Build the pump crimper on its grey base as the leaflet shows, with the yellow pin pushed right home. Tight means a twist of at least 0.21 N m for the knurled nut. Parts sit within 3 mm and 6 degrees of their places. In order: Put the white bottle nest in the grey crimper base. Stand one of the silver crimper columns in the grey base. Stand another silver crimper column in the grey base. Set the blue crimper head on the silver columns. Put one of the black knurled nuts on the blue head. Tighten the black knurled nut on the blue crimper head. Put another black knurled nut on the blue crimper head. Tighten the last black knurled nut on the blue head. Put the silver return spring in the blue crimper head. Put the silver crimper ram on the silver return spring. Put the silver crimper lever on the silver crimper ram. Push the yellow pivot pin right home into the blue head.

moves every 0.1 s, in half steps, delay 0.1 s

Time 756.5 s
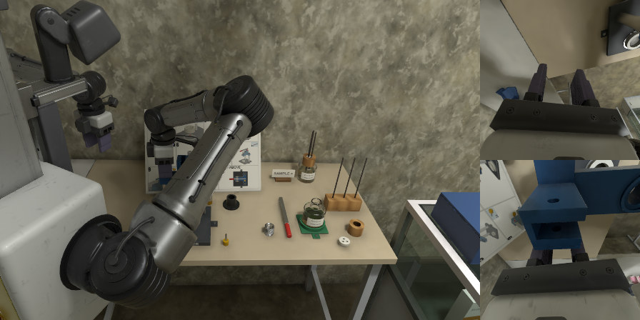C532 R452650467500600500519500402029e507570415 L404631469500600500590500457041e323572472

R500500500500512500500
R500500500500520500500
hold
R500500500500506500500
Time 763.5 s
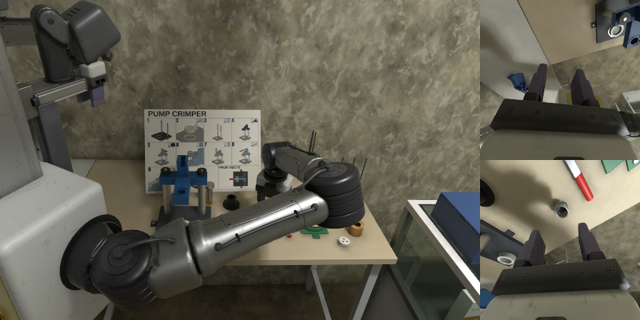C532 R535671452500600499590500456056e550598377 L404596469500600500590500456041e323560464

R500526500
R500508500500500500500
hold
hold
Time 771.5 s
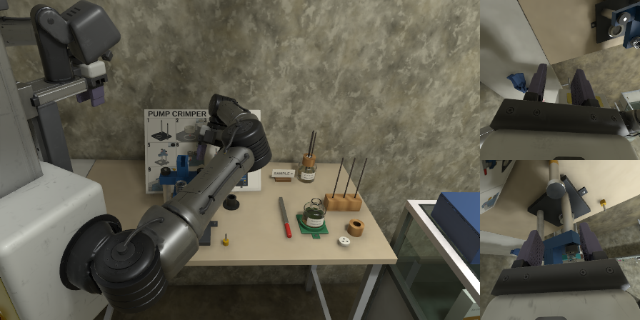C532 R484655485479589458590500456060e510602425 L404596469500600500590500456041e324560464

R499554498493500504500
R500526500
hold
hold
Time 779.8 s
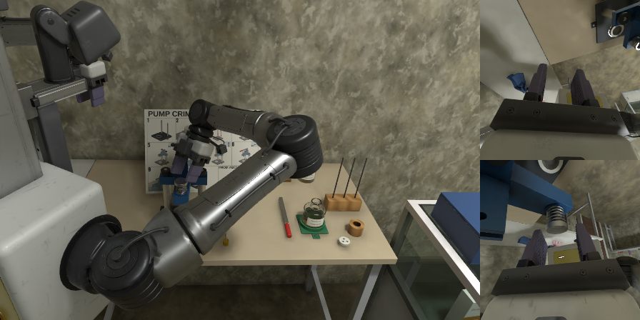C532 R473636447469588463578501437040e534584398 L404596469500600500590500456041e324560464

R612522545509476496500e512520496
R620536548511474495500e512530501
R621538550511474495500e508530503
R621538550511474495500e504528507
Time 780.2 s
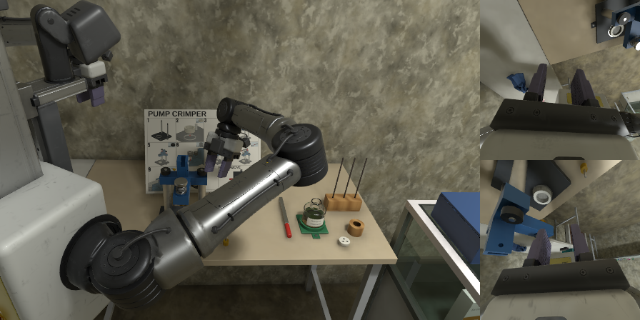C532 R497642457478591465588503452036e536589398 L404596469500600500590500456041e323560464

R622538549511474495500e500528513
R621536550511472495500
R621538550511472495500
R619540551511472495500
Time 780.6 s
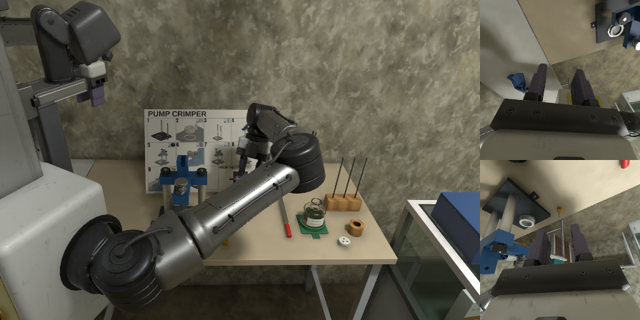C532 R522649467487594468595503470036e536595401 L404596469500600500590500456041e324560464

R618546549511472495500
R607562545511470495500e473546540
R591582540513470494500e473554540
R563596529513472494500e480558528
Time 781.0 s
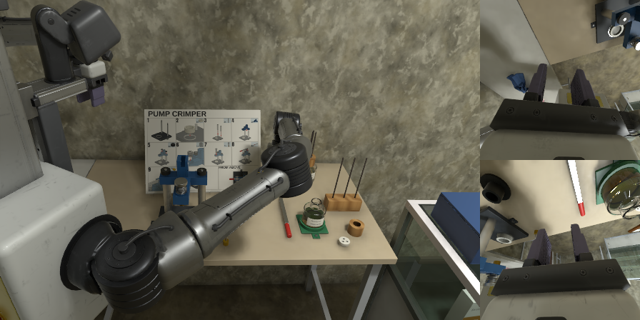C532 R544661476495596473599503490036e531605409 L404596469500600500590500456041e324560464

R537600517511474495500e490558516
R518580509509480496500e496540506
R505554506505488497500
R502528504504494498500
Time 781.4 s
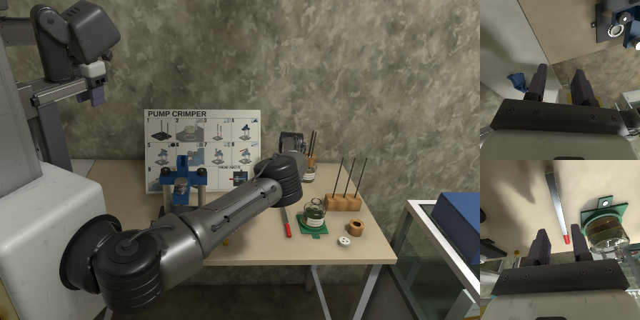C532 R549677479501598478600500504036e529614411 L404596469500600500590500456041e324560464

hold
hold
hold
R500518500
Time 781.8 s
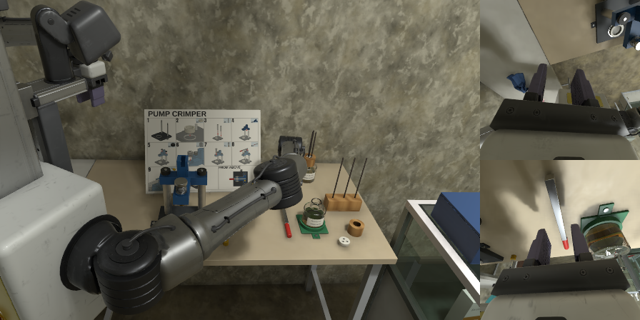C532 R549679479501598479600500505036e530615411 L404596469500600500590500456041e324560464

R500536500
R500546500
R498544501
R498538501
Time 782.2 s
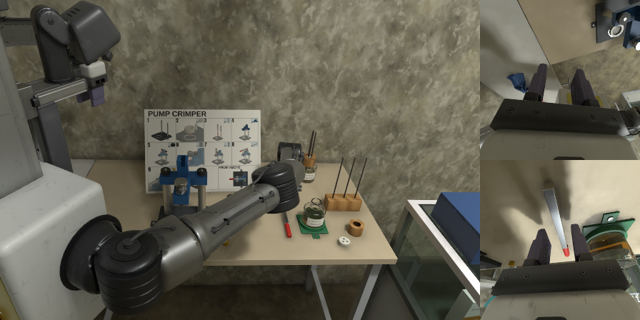C532 R549687479501598479600500505036e528620412 L404596469500600500590500456041e324560464

R500530500
R500516500
hold
hold
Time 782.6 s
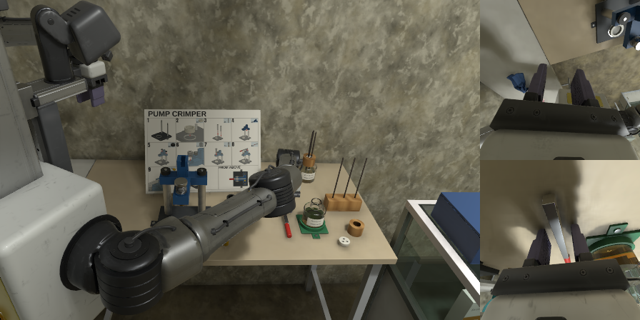C532 R549691479501598479600500505036e527623413 L404596469500600500590500456041e324560464

R502500499500500500464
hold
hold
hold
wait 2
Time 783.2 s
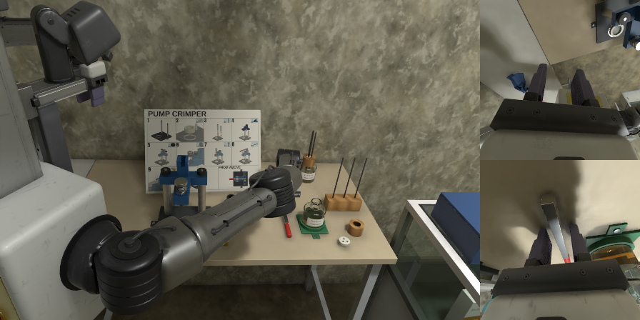C532 R549691479501598479600500505023e527623413 L404596469500600500590500456041e324560464

hold
hold
hold
hold
R500478500
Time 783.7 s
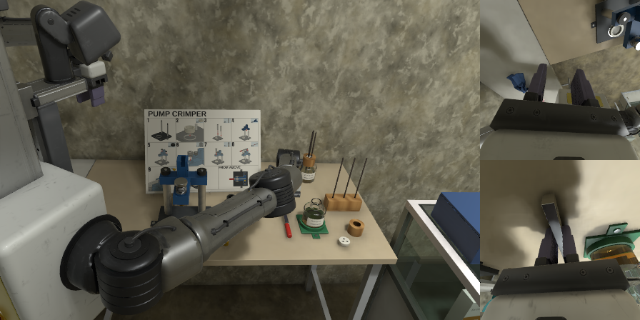C532 R549691479501598479600500505011e527623413 L404596469500600500590500456041e324560464

R497454499
R487420497e522442482
R472402494e525428479
R444398485e530424465
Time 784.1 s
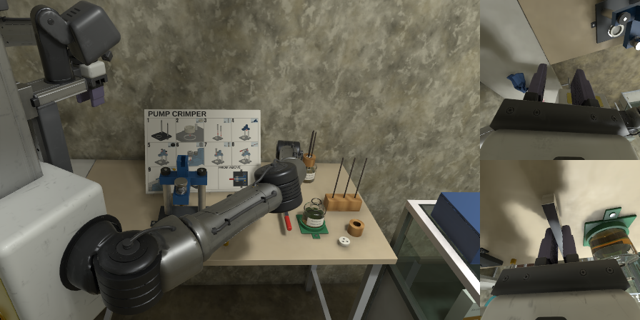C532 R546677478501598480600500505011e531613409 L404596469500600500590500456041e323560464

R415410477e526428463
R396422471e519432466
R388430468
R386432467
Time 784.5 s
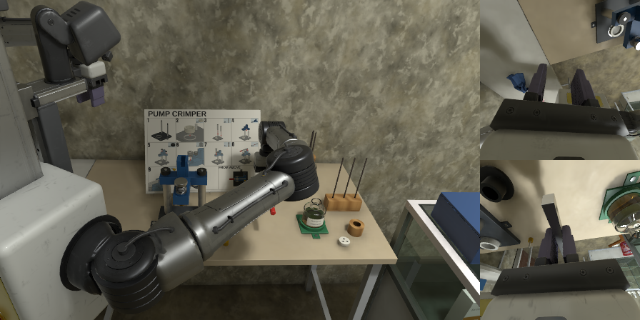C532 R527660472502598480600499505011e536599402 L404596469500600500590500456041e324560464

R385432470
R387434469e489452496
R387434469e483450502
R386434467e479452506
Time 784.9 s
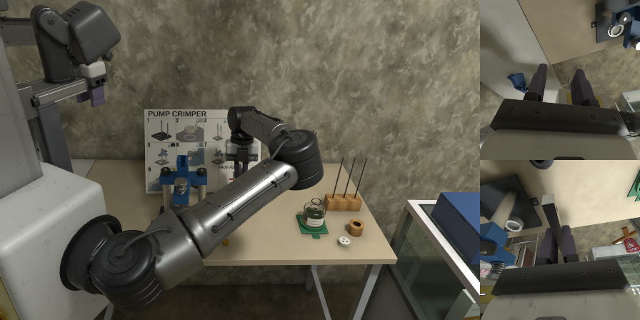C532 R504647466501598480600499505011e534589401 L404596469500600500590500456041e324560464

R384432468e473452509
R384434468498498501500e467452514
R385434470e461454517
R392442471e460458518
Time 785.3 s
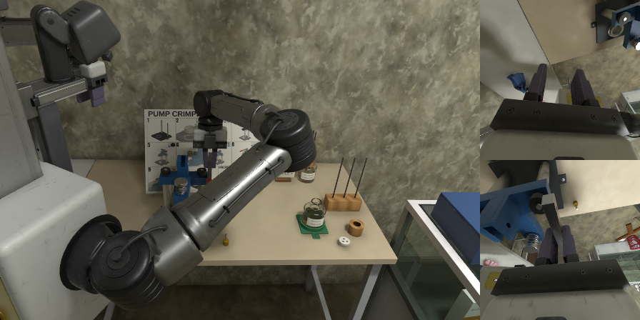C532 R481634459502598480600500506011e528579403 L404596469500600500590500456041e323560464

R405456475e462466519
R437488482e475484517
R469516491e490502512
R490522498
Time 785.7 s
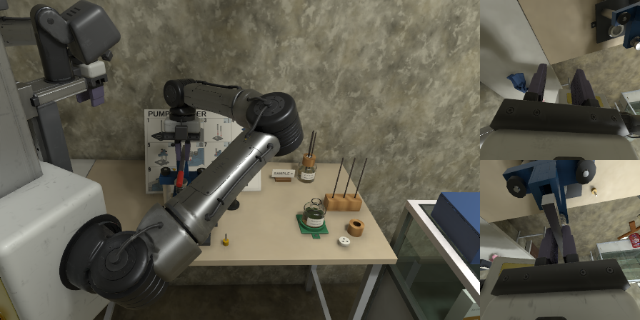C532 R467630455502598479600500506011e523575406 L404596469500600500590500456041e324560464

hold
hold
hold
R500506500
R500514500
